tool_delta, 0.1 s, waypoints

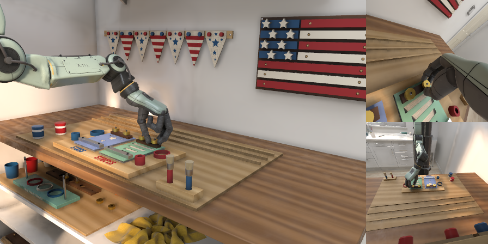R -87 318 1037, 3 100 0, 100 -3 -9, 15, tips 9 38 147, 32 69 149, 7 76 150, -13 52 67. Base. Camera 380, 0 24 97, 100 -2 0

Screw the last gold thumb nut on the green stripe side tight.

R501500499501500500508t501496500i500505500m500504500r500500501 B499500500
